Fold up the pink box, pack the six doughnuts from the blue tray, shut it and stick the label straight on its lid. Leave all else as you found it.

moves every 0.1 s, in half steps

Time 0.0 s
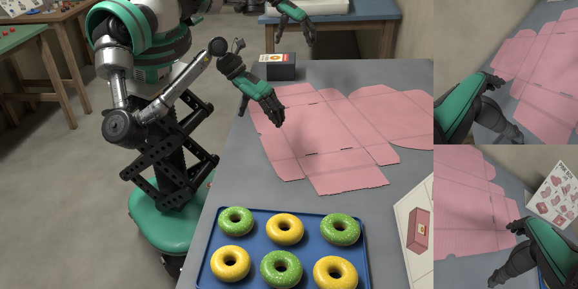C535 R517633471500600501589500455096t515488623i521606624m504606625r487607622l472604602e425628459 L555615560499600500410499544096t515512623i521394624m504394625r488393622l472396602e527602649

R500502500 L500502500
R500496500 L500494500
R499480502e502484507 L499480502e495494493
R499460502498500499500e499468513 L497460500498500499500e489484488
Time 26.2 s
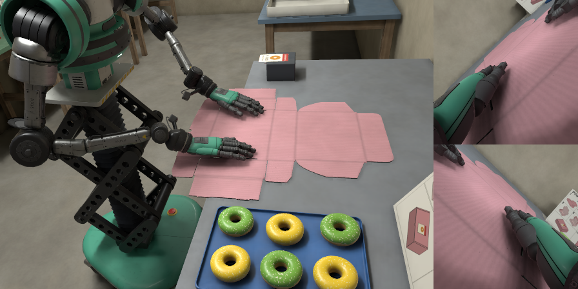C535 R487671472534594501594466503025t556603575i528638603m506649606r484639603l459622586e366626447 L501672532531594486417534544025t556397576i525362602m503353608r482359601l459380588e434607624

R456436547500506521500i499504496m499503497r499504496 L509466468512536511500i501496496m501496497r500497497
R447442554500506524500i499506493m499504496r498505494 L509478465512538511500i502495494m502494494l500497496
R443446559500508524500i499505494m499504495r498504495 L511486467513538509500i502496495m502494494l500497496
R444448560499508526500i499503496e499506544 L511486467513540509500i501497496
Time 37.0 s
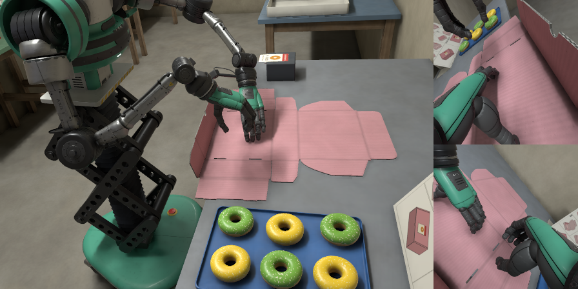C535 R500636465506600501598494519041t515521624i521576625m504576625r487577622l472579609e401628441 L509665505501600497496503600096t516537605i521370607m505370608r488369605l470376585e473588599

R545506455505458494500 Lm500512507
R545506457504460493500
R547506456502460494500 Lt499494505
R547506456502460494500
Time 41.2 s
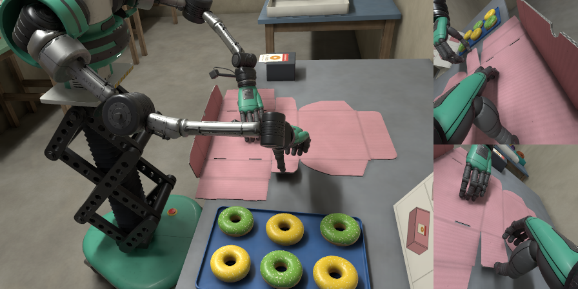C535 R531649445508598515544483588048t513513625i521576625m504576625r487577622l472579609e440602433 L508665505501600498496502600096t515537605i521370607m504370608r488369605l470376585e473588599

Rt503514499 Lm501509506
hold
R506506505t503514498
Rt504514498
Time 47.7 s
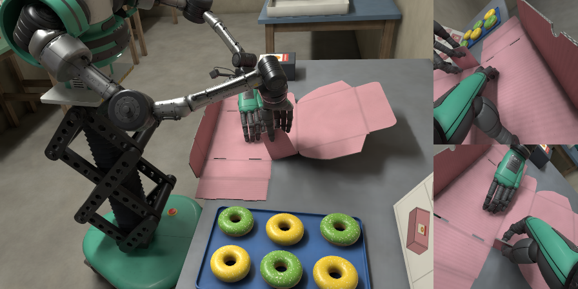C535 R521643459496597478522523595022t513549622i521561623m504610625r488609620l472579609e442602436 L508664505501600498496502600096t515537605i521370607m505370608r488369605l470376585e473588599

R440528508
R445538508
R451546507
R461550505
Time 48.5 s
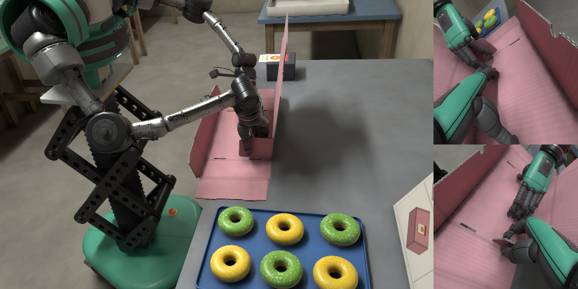C535 R506655461496597478521522595022t515548622i521561623m504610625r488609620l472579609e427613432 L508664505501600498496502600096t515537606i521370607m504369608r488369605l470376585e473588599

R494532500 Lt499493505
R497526500t501504497
Rt501500498m501502500 Lm501510506
R498524499t500497499m502504500
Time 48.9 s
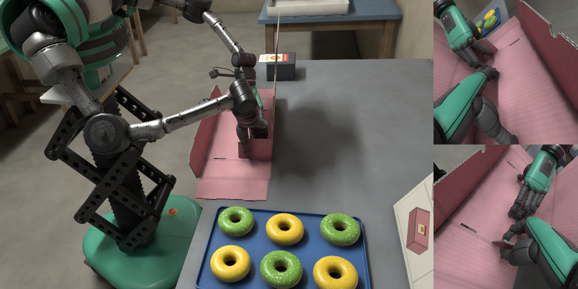C535 R506656461497598480522520595024t514543623i521556622m503608625r488609620l472579609e425614432 L508664505501600498496502600096t514537605i521370607m503369608r488369605l470376585e473588599

Rt502502498m503505500
Rt504510496
Rt504514495 Lm501510505
Lt500493506
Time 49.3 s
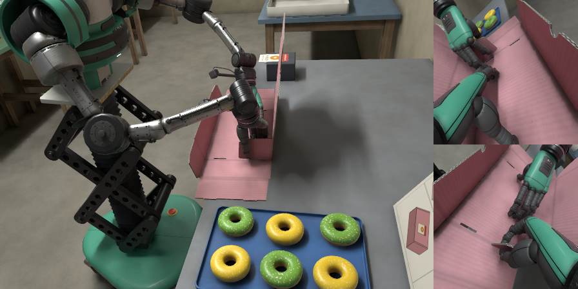C535 R506656461497598480522520595025t514541623i521553621m504608625r488609620l472579609e425614432 L508664505501600498496502600096t514537605i521370607m504370608r488369605l470376585e473588599

L503494500506500502500t501492507i500506505m501509506r500506505l502505506
L499476502507498504500t501488510i500512509m500513510r500511509l502510511
Rm499503500 L496452505507494504500t501489509i500513510m500512510r500512510l502511511
Rm498504501 L492432515506490502500t500493505i500512508m500511508r500512509l501511509
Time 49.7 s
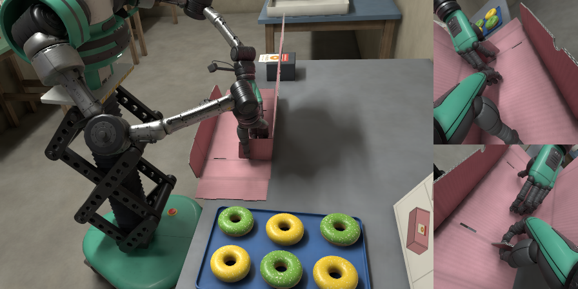C535 R506656461497598481522520596025t515541623i521553621m504608624r488609620l472579609e425614431 L507657506499600502493498600096t515525615i521382617m504382618r488381614l472387596e474585600

L488422529506482502500t500495503i500511507m500512507r500512508l500511508
Rm498503501 L481434552506472502500t500496503i500511507m500512506r500513506l500510507e484452563
Rm498504501 L478450571506466505500t500496502i500510505m500512503r500513503l500509506e472454574
L477458578506464505500t500495503i500512503m500511501r500512501l501508504
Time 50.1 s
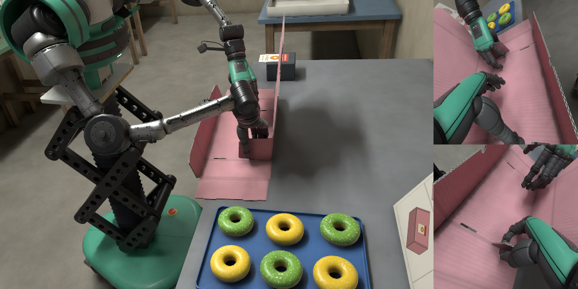C535 R506656461497598481521519596025t515541623i521554621m504608625r488609620l472579609e425614431 L503644517497600505474495596096t515519619i521396624m504398625r488397621l472399604e471576612

L472460580507464504500t500492504i500510501m500511500r500511500l501506503
L470462580507464504500t500492504i500509500m500513500r500513500l500507503
L464470577507462504500t500489503i500511500m500513500r500513500l500502501
L452482575507462504500t500489502i500513500m500512500r500513500l500505502
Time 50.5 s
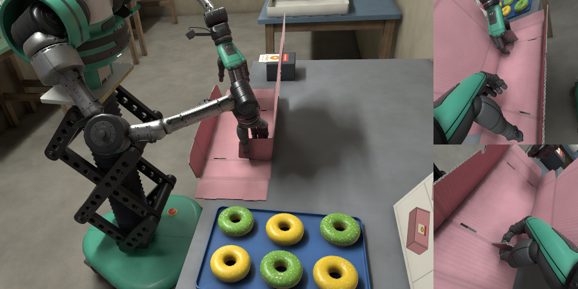C535 R506656461497598481521519596024t515541623i521554621m504608626r488609620l472579609e425614432 L496636533494600508450490586081t515508624i521410625m504414625r488414621l472406607e461570627

L436500569508462507500t500491501i500513500m500512500r500512500l500508502
L423516563508462507500t500490500i500511500m500505500r500505500l500514502
L429538550508468507500t500488500i500505500m500505500r500504500l500509501
L451560531505478504500t500488500i500503500
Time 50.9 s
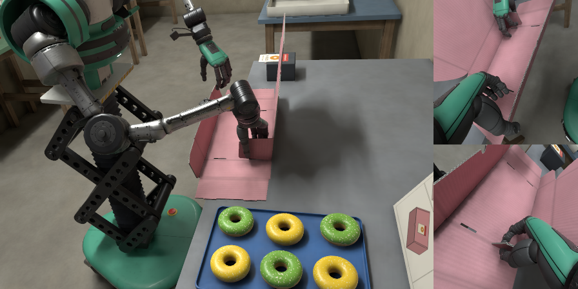C535 R506656461497598481521519596024t514541623i521554621m504608626r488609620l472579609e425614432 L481640545489599510431485571057t515494624i521422625m504422625r488422621l472419610e448569637

L481572515503488503500t500488500l500502500
L506572508502494501500t500494500i500504500m500502500
L533552505498494499500t501480497i500512498m500506499
L560528502495490496500t503467492i499521496m500512498r500503500l500505500e516502490
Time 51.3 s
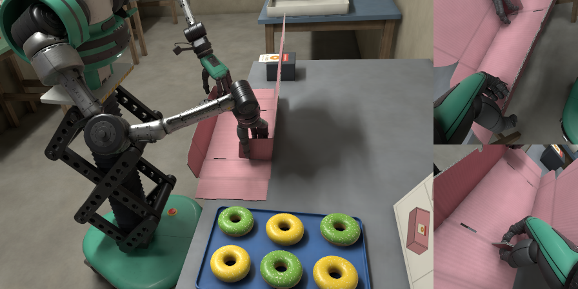C535 R506656461497598481521519596024t514541623i521554621m504608626r488609620l472579609e425614431 L484651547488599509427485567032t515477623i521431624m504428625r488423621l472421610e448572636

L576508492492486493500t500500501i500496500m500498500r499500500l500501500
L576500477494484492500t499513502i500489502r500499500
L568500459495482493500t498520503
L556500443497482495500t498511501
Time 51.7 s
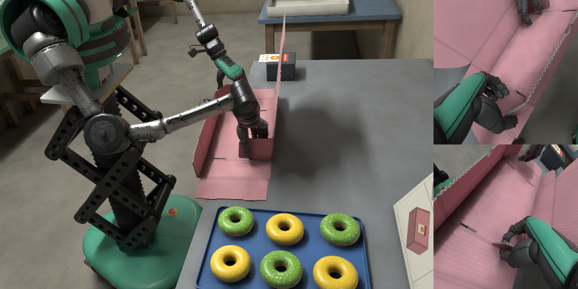C535 R506656461497598481521519596024t514541623i521554621m504608626r488609620l472579609e425614432 L498651541492600504419491558047t515487624i521425625m504424625r488423621l472422610e454574631

L538502430498480499500t499505500
L518504422502476504500t501500500
L496506422505470507500t502497500e555528426
L474506429505466510500t503495500e548526425
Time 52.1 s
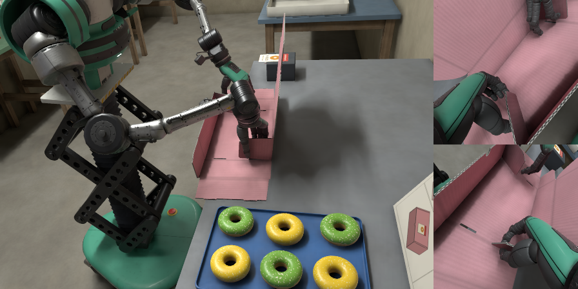C535 R506656461497598481521519596024t514541623i521554621m504607626r488609620l472579609e425614432 L500651527489599504410488543050t513489624i521424625m504424625r488423621l472422610e465580619

L460506443506466511500t504494500
L451508462505470510500t503495500
L453506477503476508500t503497500
L457506489500484506500t502498500
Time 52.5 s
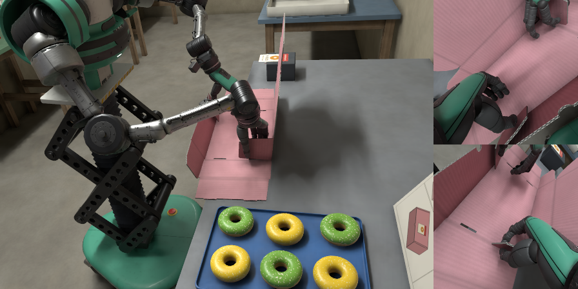C535 R506656461497598481521519596024t514541623i521554621m504608626r488609620l472579609e425614431 L491652519482598503405481524043t516482624i521424625m504424625r488423621l472422610e470585609

L470504495502492504500
hold
L501488498t501503500
L510462501
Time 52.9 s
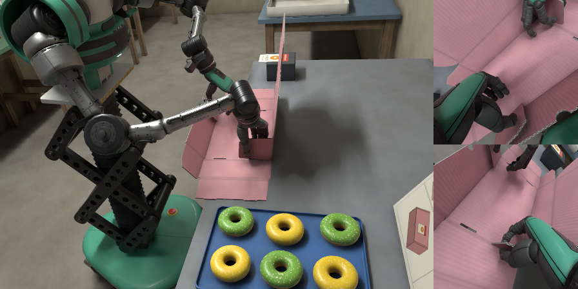C535 R506656461497598481521519596024t514541623i521554621m504608626r488609620l472579609e425614431 L488650519480598503405480522042t516481624i521424625m504424625r488423621l472422610e470586608

L520442507497506497500t500503501
L527442518495514493500t500502501
L532458531491522489500t499501500
L532478539488528489500e465466567
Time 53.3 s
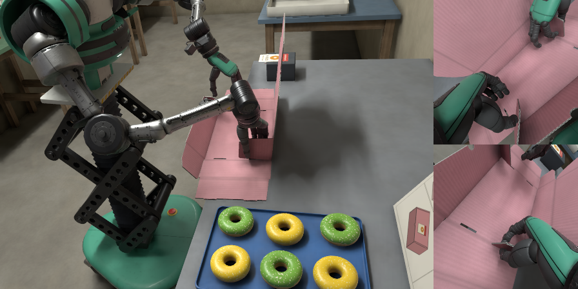C535 R506656461497598481521519596024t514541623i521554621m504608626r488609620l472579609e425614431 L493639523486599501407487533044t516483625i521424625m504424625r488423621l472422610e468580614

L534492543485532487500e454468571
L535496545486532485500
L533498545486532485500
L533498545485532487500
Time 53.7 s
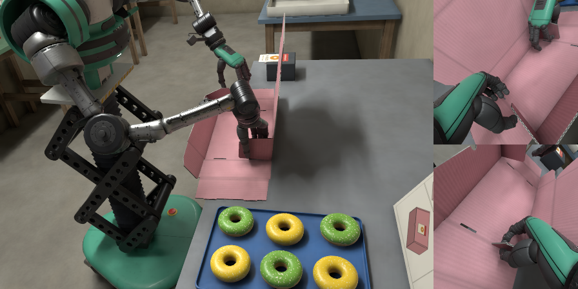C535 R506656461497598481521519596024t514541623i521554621m504608626r488609620l472579609e425614432 L500638532496600493416500554044t515483624i521424625m504424625r488423621l472422610e459574627

L533500545483534485500
L534500546483534485500
L534500546485532487500
L535498545486532485500
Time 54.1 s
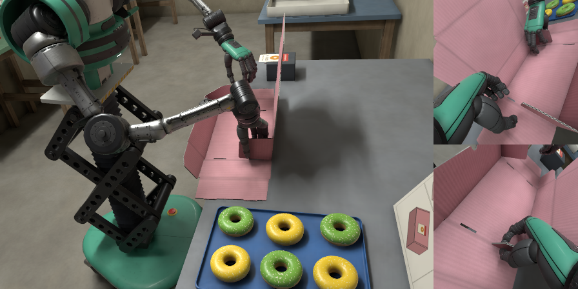C535 R506656461497598481521519596024t514541623i521554621m504608626r488609620l472579609e425614432 L506637541503599483432514572044t515483624i521424625m504424625r488423621l472422610e449570636

L532498542486532485500
L532498539486528485500
L531500538486526488500
L534500538486528488500
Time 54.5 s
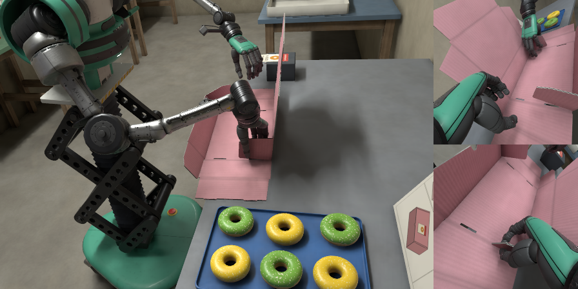C535 R506656461497598481521519596024t514541623i521554621m504608626r488609620l472579609e425614432 L512636549508596473449527581044t515483624i521424625m504424625r488423621l472422610e444568639

L536500537488530487500
L548502537486532485500
L560508534486532485500
L575516521486524488500
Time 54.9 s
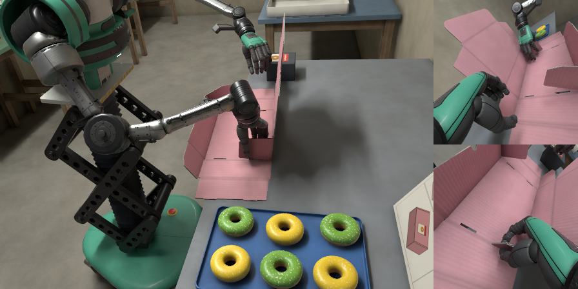C535 R506656461497598481521519596024t514541623i521554621m504608626r488609620l472579609e425614432 L522636556511592463470539587044t515483624i521424625m504424625r488423621l472422610e446572637

L584524502492516493500
L586530487497508497500
L580530482
L554524487
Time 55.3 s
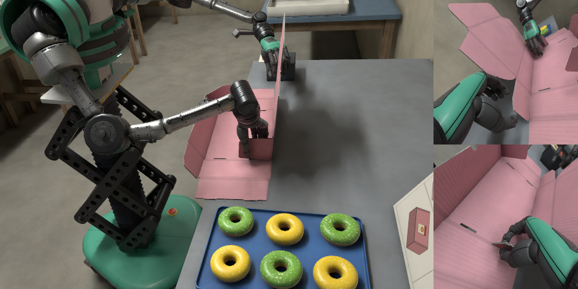C535 R506656461497598481521519596024t515541623i521554621m504608626r488609620l472579609e425614432 L538641554510591459476542587044t515483624i521424625m504424625r488423621l472422610e457580627

hold
L506504500501498498500
hold
hold
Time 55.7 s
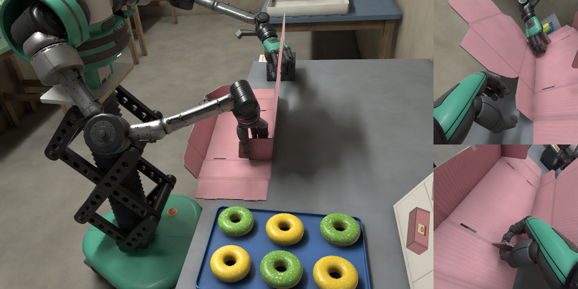C535 R506656461497598481521519596024t515541623i521554621m504608626r488609620l472579609e425614432 L539641554511591460475542587044t515483624i521424625m504424625r488423621l472422610e459582624

hold
L503506500
L506506500
L506506500
hold
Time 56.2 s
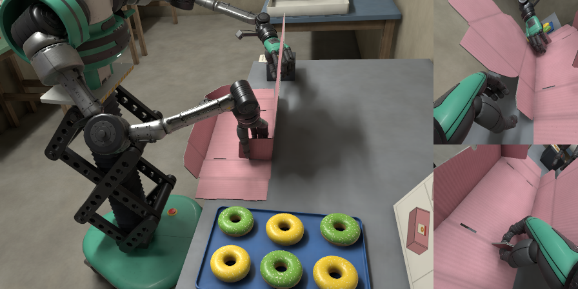C535 R506656461497598481521519596024t515541623i521554621m504608626r488609620l472579609e425614432 L540641554511591460475542587044t515483624i521424625m504424625r488423621l472422610e459582624

hold
hold
Le493516499
Le490530496
Le487536494
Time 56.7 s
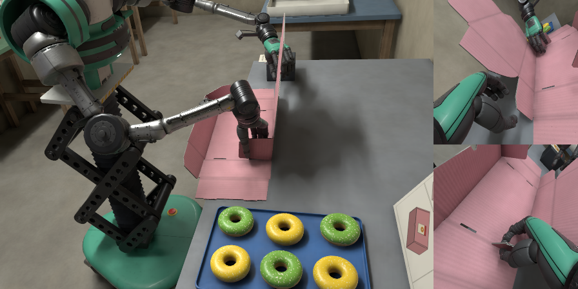C535 R506656461497598481521519596024t514541623i521554621m504608626r488609620l472579609e425614432 L540642554511591460475542587044t515483624i521424625m504424625r488423621l472422610e458585624

Le488536492
L504502498e488538489
Le488538487
Le486538485
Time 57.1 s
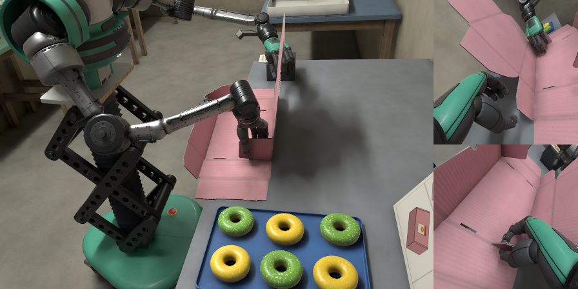C535 R506656461497598481521519596024t515541623i521554621m504608626r488609620l472579609e425614431 L540641554511591460475542587044t515483624i521424625m504424625r488423621l472422610e456592622

Le486540482
L503504500500500500500e487542478
Le487542475
R496524499493500505500 L504508501e488540471
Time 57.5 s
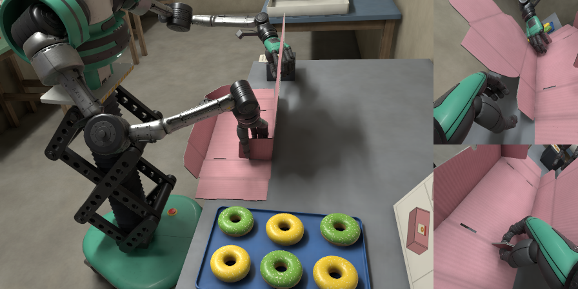C535 R506656461497598481521519596024t515541623i521554621m504608626r488609620l472579609e425614432 L540641554511591460475542587044t515483624i521424625m504424625r488423621l472422610e453600618

R494528498500500503500 L509532502500500500500e497534468
R493532496509500502500 L514556505498500499500
R495532496509500502500 L501566508497500497500
R496528499 L481556513497496497500
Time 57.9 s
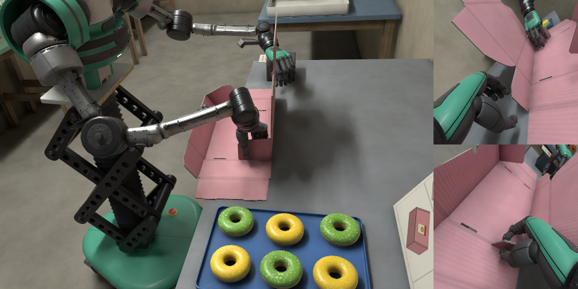C535 R506657461499599489521511597024t515542623i521554621m503608626r488609620l472579609e423615431 L540651555512590458475543587044t515483624i521424625m504424625r488423621l472422610e452606612

L452536509498484499500
L431516500500470500500
L420506482500460503500
L421504465499460502500
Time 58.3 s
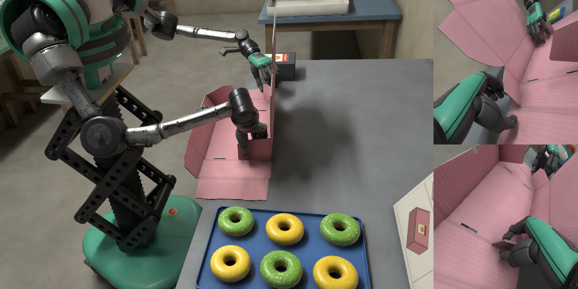C535 R506657461499599489522511597024t515542622i521554621m503607626r488609620l472579609e423615431 L527654554520590462457543579044t515483624i520424625m504424625r488423621l472422610e436608622

L438504456499464502500i501500500e448470550
L456504456500470500500
L469504459500474500500i501499500
L473502455497476500500e480512498
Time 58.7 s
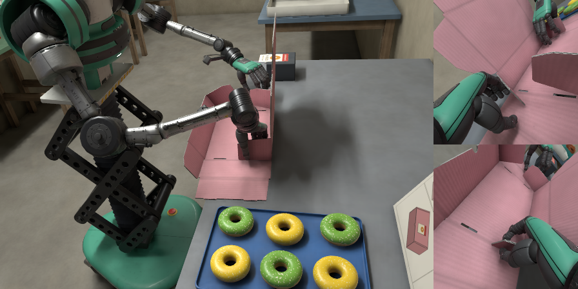C535 R506657461499599489522511597024t515542622i521554621m503607626r488609620l472579609e423615431 L518654546528590467442543569044t515483624i521424625m504424625r488423621l472422610e428603630

L477500450497476500500e458554466
L483500450498474499500e438586432
L491502447500468500500e422602394
L498504439500460500500i500499500e423604358
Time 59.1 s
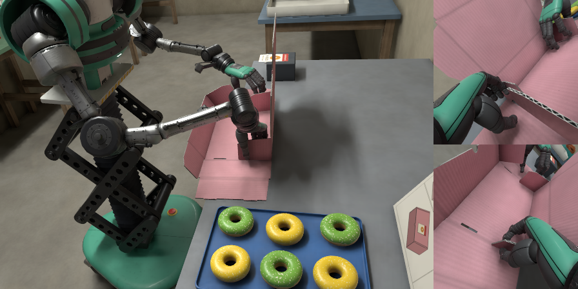C535 R506657461499599489522511597024t515542622i521554621m503607626r488609620l472579609e423615431 L514654535534590472430544556044t515483624i521424625m504424625r488423621l472422610e418618618

L509502436502458501500
L520504438502458501500
L526504446502464501500i500498500e479536370
L528506456502470501500e500518406
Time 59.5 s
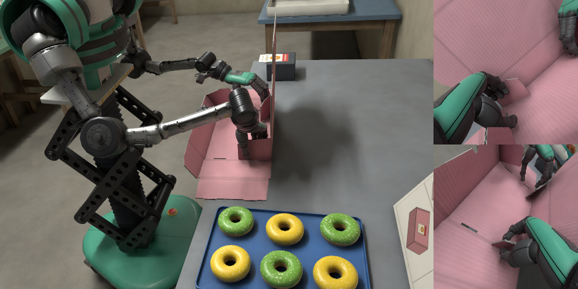C535 R506657461499599489522511597024t515542622i521554621m503608626r488609620l472579609e423615431 L517653524540590482417544535044t515483624i521423625m504425625r488423621l472422610e408631588

L522504472503480500500i499500500m500499501e509508444
L515506486i500501500
Lm500498501
Lm500497500
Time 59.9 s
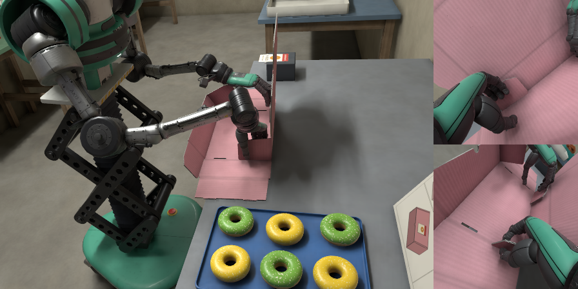C535 R506657461499599489522511597024t515542622i521554621m502608626r488609620l472579609e423615431 L520653521542590485416544530044t515483624i521423625m504426625r488423621l472422610e409632581

L497486503e508498521
L491456508500504500500m500496500e523492550
L484430512500506500500e529490560
L480422514500508503500
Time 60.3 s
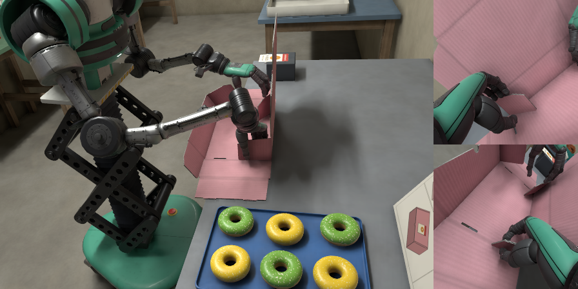C535 R506657461499599489522511597024t515542622i521554621m503608626r488609620l472579609e423615431 L517643523542590484416545532045t515483624i521424625m504422625r488423621l472422610e412631589

L467428511502504510500m500501500
L449444503507502519500
L433470497510498531500
L426494491514496536500
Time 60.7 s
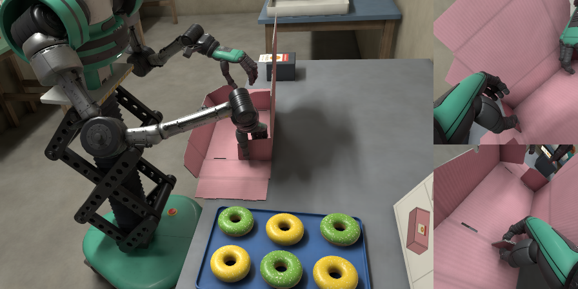C535 R506657461499599489522511597024t515542622i521554621m502608626r488609620l472579609e423615431 L505633524528595488411531534045t515483624i521424625m504423625r488423621l472422610e414631590

L423510488515494540500
L423514485514494542500e523502477
L423516485514494542500e533498484
L421516487517494541500e540496490
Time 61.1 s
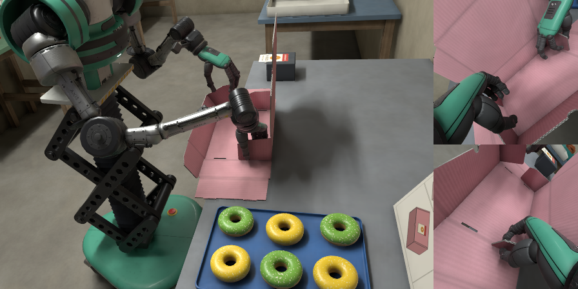C535 R506657461499599489522511597024t515542622i521554621m503608626r488609620l472579609e423615431 L488635521502600498405503531045t515483624i521424625m504423625r488423621l472422610e417631586

L428528488514494539500e526498488
L443546489512496532500
L468566491507498522500
L491574492
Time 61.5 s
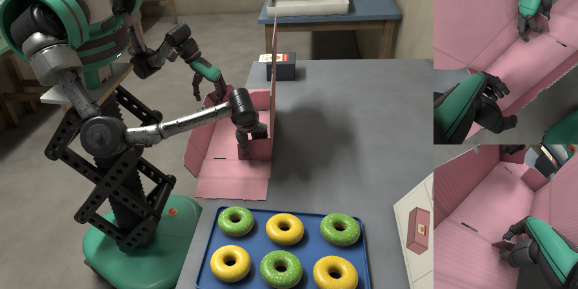C535 R506657461499599489522511597024t515542622i521554621m502608626r488609620l472579609e423615431 L477644519484599505405483528045t515483624i521424625m504423625r488423621l472422610e418631585

L505560497
L506532500
hold
hold
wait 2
